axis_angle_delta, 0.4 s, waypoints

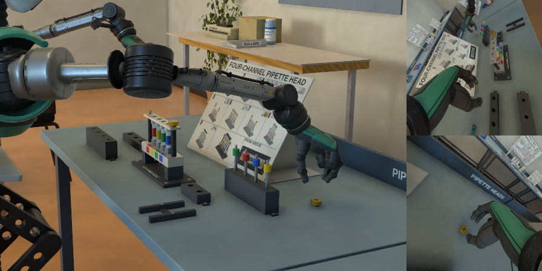R 691 -390 72, 0 1 -100, 98 -18 -1, 37, tips 14 21 124, 24 73 125, 6 72 125, -10 41 66, -22 39 59. L 491 219 217, 0 -1 -100, -49 87 -1, 33, tips 15 -23 125, 23 -71 125, 6 -71 126, -10 -40 66, -21 -39 60. Base. Camera -206 -1621 548, 43 87 -24, 90 -44 0

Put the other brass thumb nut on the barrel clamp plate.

right position: 0.3 -0.1 -5.3; rotation: -0.74 -0.66 -0.15 0.6; gripper: 3.7; thumb: -0.1 -0.1 0.0; index: 0.1 0.1 0.0; middle: 0.0 0.0 0.0; ring: 0.0 0.0 -0.1; little: 0.0 0.0 0.0
left position: 0.0 0.0 0.0; gripper: 3.4; thumb: 0.0 0.0 0.0; middle: 0.0 0.0 0.0; ring: 0.0 0.0 0.0; little: 0.0 0.0 0.0
base: 0.0 0.0 0.0
